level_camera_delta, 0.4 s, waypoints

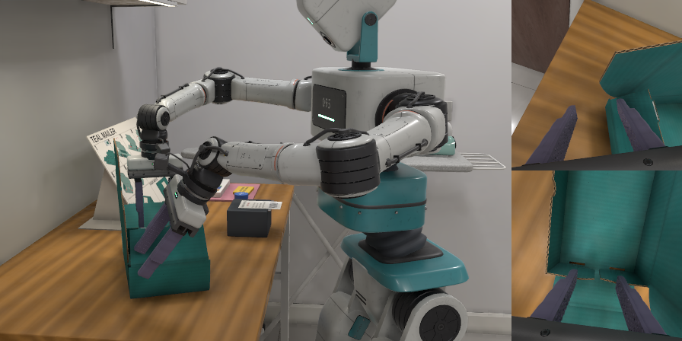R -245 438 1408, -1 100 0, -97 -1 -26, 63. L -219 416 1100, -59 80 11, -26 -31 92, 66. Base. Camera 519, 0 21 98, 100 0 0

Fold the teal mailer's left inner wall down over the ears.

R496516502500500499501 L484509559497497511501 B500500500
